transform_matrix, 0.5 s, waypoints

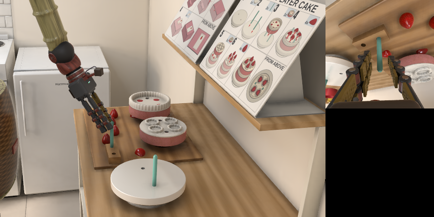R 480 117 1007, 53 -14 -84, 26 97 1, 34. Base. Camera 551 -1205 1611, 8 92 -38, 100 -7 4
matrix: -0.808 0.260 0.529 0.480 0.222 0.966 -0.136 0.117 -0.546 0.007 -0.838 1.007; gripper: 0.034
base: 0.000 0.000 0.000

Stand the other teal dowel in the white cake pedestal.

matrix: -0.806 0.258 0.532 0.495 0.221 0.966 -0.134 0.112 -0.549 0.010 -0.836 0.979; gripper: 0.028
